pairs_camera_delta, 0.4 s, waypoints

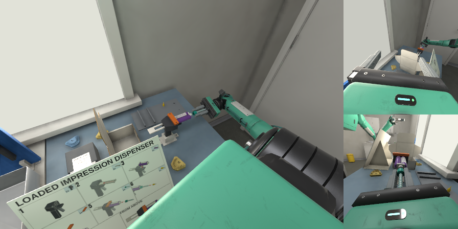R 124 -8 797, -87 31 -38, -46 -80 40, 20. L -476 54 310, 50 -50 71, 83 50 -24, 110. Base. Head -40 47. Camera 697, 0 -69 -73

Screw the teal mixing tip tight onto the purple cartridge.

R: position x=-14 y=+5 z=-8 rotation rx=+0.4 ry=+0.0 rz=-0.1 grip=-6 | L: position x=+0 y=+0 z=+0 rotation rx=+0.1 ry=+0.0 rz=+0.0 | base forward=+0 left=+0 turn_left=+0.0
